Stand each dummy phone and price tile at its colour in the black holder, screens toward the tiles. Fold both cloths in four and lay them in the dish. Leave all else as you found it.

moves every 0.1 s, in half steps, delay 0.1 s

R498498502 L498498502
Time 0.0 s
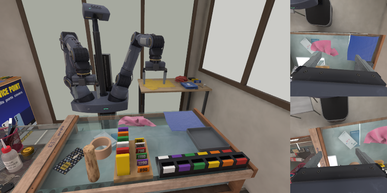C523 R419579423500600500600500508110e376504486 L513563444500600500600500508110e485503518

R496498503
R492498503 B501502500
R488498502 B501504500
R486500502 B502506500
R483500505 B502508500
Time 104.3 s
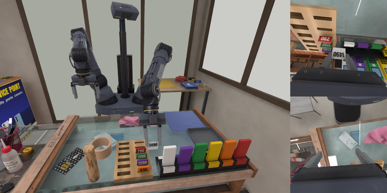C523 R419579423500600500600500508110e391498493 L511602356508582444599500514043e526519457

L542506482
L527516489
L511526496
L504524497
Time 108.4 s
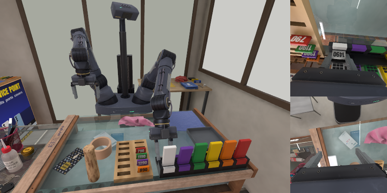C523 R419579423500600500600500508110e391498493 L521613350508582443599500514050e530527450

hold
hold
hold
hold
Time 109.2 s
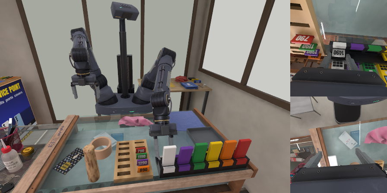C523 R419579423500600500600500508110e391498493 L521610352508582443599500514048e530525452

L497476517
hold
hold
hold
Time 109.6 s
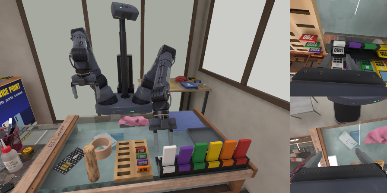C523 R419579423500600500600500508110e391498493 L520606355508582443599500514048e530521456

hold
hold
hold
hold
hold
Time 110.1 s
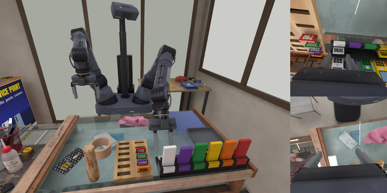C523 R419579423500600500600500508110e391498493 L520606355508582443599500514048e530521456

L486496513500500500508
L470494524
L445494534
L430494539
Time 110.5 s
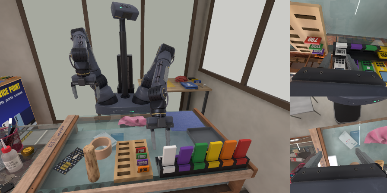C523 R419579423500600500600500508110e391498493 L516606358508582443599500514048e529519457

L420494539
L421498534
L431500524
L453502512
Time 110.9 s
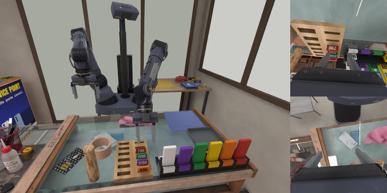C523 R419579423500600500600500508110e391498493 L500605365508582443599500514056e519514460

L473510499
L492520487
L503524483
L505526483
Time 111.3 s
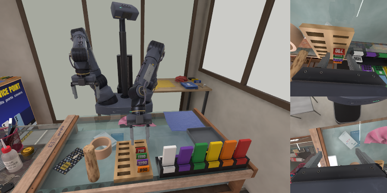C523 R419579423500600500600500508110e391498493 L495608364508582443599500514056e514515459

L505524483
L503524485
L503514491
hold
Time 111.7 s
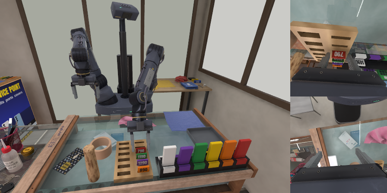C523 R419579423500600500600500508110e391498493 L496614360508582444599500514056e513519454

L500498502
hold
hold
L500498502500500500495
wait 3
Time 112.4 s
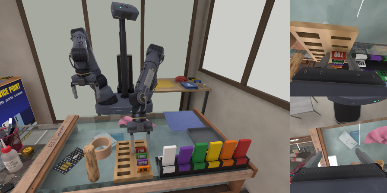C523 R419579423500600500600500508110e391498493 L496614360508582444599500514051e513520453

L500498502498500500495
hold
L498498502500500500495
hold
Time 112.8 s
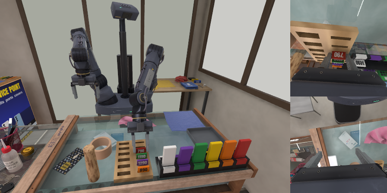C523 R419579423500600500600500508110e391498493 L496614360508582443599500514043e513520454

L500500502500500500495
hold
L500498502500500500495
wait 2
L500490502
L500480502
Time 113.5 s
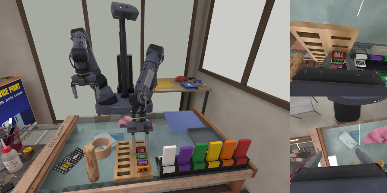C523 R419579423500600500600500508110e391498493 L496614360508582443599500514043e513520453

L500474502
L502472502
L507468503
L516466501
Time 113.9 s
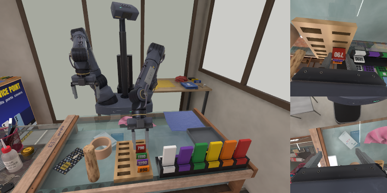C523 R419579423500600500600500508110e391498493 L496609360508582443599500514043e514518455

L539470503
L564478505
L580486504
L588494505e559504514
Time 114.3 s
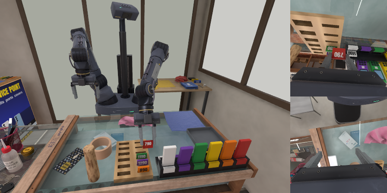C523 R419579423500600500600500508110e391498493 L506603360508582443599500514043e520516458

L590498506
L590496506
L590496504
L590496504
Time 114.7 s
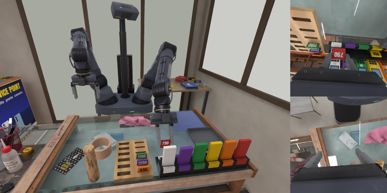C523 R419579423500600500600500508110e391498493 L525603361508582443599500514043e532517462

L590498504
L590498506
L590496504
L588496505
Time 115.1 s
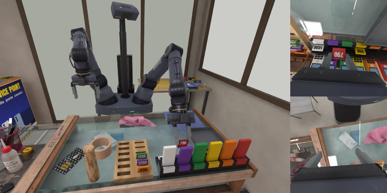C523 R419579423500600500600500508110e391498493 L544602361508582443599500514043e542519465

L590498504
L590498506
L589496507
L586496505
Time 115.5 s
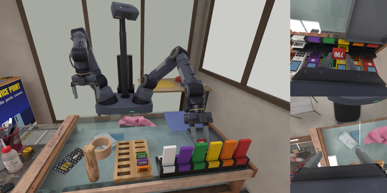C523 R419579423500600500600500508110e391498493 L563602362508582443599500514043e552524467

L588496505
L588498505
L588500505
L584500501
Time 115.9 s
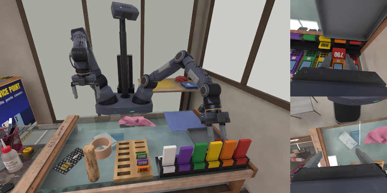C523 R419579423500600500600500508110e391498493 L582602362507582443599500514043e560529468

L567504498
L550508493
L525516493e516532489
L511522496500500498500
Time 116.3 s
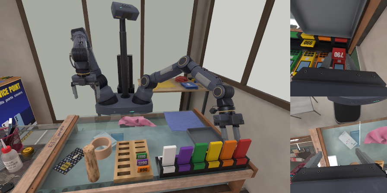C523 R419579423500600500600500508110e391498493 L595604361507582443599500514043e565537467

L502522498
L498516498
L496510501
L498504502
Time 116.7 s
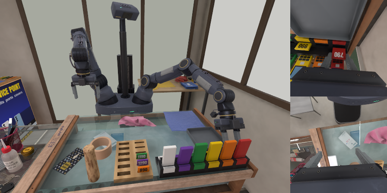C523 R419579423500600500600500508110e391498493 L596608360508582443599500514043e567541466

L498500502
hold
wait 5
L496496503
hold
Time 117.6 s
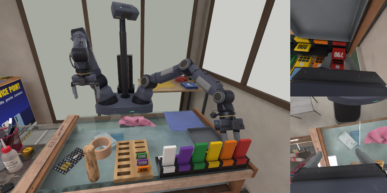C523 R419579423500600500600500508110e391498493 L596609360508582443599500514043e567541465

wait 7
L498498500
L498500500
L498502500
L498506500
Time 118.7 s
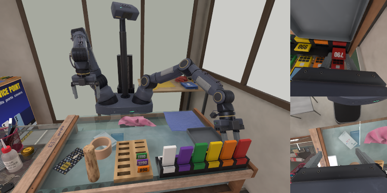C523 R419579423500600500600500508110e391498493 L596609360508582443599500514043e567541465

L498508502
L498508502
L498510502
L498510502
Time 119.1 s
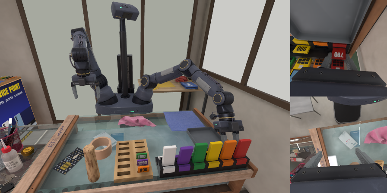C523 R419579423500600500600500508110e391498493 L595611360508582443599500514043e567542465

L498510502
L498508502
L498510502
L498510502
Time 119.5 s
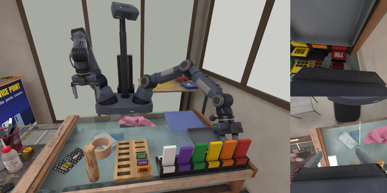C523 R419579423500600500600500508110e391498493 L595614360508582443599500514043e567543465

L498498502
hold
hold
hold
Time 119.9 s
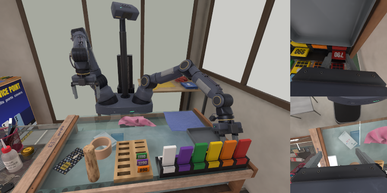C523 R419579423500600500600500508110e391498493 L595614360508582443599500514043e567543465

hold
hold
L498498500500500500510
L498498500500500500505
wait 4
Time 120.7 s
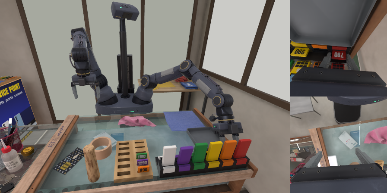C523 R419579423500600500600500508110e391498493 L595614360508582443599500514048e567543464

hold
hold
hold
L498482513
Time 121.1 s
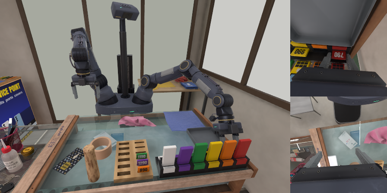C523 R419579423500600500600500508110e391498493 L595614360508582443599500514048e567543464

L496468523
L495462527
L494466523
L497476515
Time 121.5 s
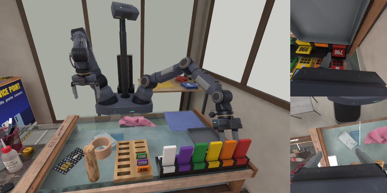C523 R419579423500600500600500508110e391498493 L595609363508582443599500514048e567539468

hold
hold
hold
hold
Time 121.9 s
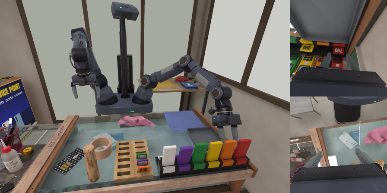C523 R419579423500600500600500508110e391498493 L595606365508582443599500514048e567536470

hold
L476496504500500500508
L452494504
L421492504
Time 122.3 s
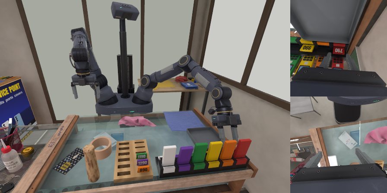C523 R419579423500600500600500508110e391498493 L594606365508582443599500514048e566536470

L405492503
L394492501
L394494499
L394496497
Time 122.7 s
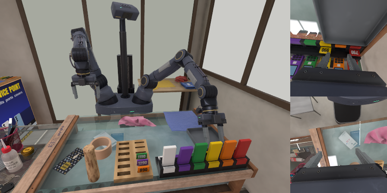C523 R419579423500600500600500508110e391498493 L575605365508582443599500514056e559527470

L395496494
L395498494
L393498495
L395498494e450484480
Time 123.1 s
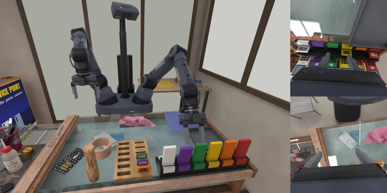C523 R419579423500600500600500508110e391498493 L553605364508582443599500514056e548521467

L393498493
L397498494
L397498494
L393498493
